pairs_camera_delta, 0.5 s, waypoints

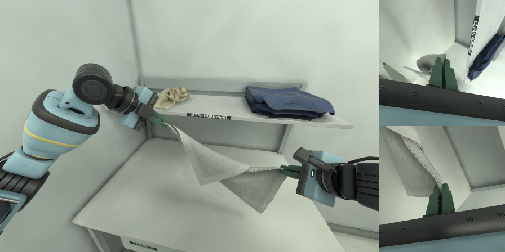R 292 135 414, -10 18 98, 38 -90 21, 3. L -82 -11 443, 59 38 72, 47 -88 9, 3. Base. Head 12 26. Camera 1441, 0 -90 -43

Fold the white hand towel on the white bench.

R: position x=+9 y=-2 z=-13 rotation rx=-4.1 ry=+1.7 rz=-8.9 grip=-3 | L: position x=-15 y=+58 z=+13 rotation rx=-7.6 ry=-1.3 rz=-11.3 grip=-3 | base forward=+0 left=+0 turn_left=+0.0
